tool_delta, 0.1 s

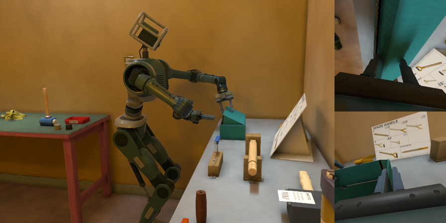R 253 398 1770, 97 11 -24, -24 1 -97, 12. L 375 396 1946, 16 90 -40, 93 -27 -25, 49. Base. Camera 533, -1 19 98, 100 3 0

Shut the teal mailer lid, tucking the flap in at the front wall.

R500500500 L504498510511500496499 B500500500
